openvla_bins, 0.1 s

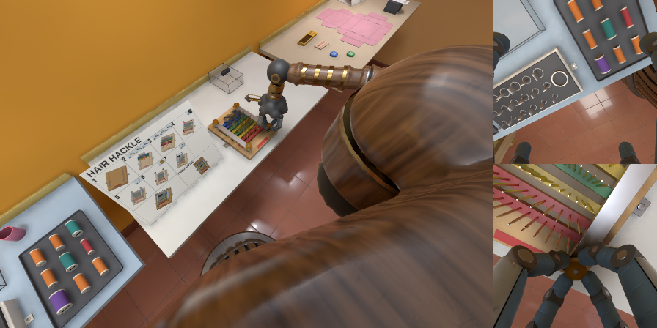R 113 -190 906, 0 48 87, 83 -49 27, 23, tips 0 -21 179, 22 -4 179, 4 22 178, -20 3 178. L -727 294 328, 0 48 88, 44 -79 43, 195, tips 0 110 179, 110 0 179, 0 -110 179, -110 0 179. Base. Camera 766, 0 -48 -88

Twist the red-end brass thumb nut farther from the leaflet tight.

128 128 128 128 128 128 32 128 128 128 128 128 128 128 128 128 128 128 128 128 128 128 128 128 128 255 128 128 128 128 128 128 128 128 128 128 128 128 128 128 128
